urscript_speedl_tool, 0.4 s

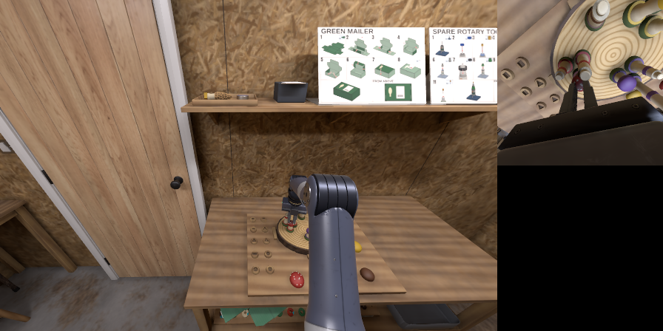R 213 638 584, 0 100 0, 97 0 -24, 14. Base. Camera 761, 0 49 87, 100 0 0

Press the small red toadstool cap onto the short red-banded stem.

speedl(in_tool([0.002, 0.001, -0.027, 0.00, 0.00, 0.00]), a=5)
rq_move(222)
set_base([0.000, 0.000, 0.000])
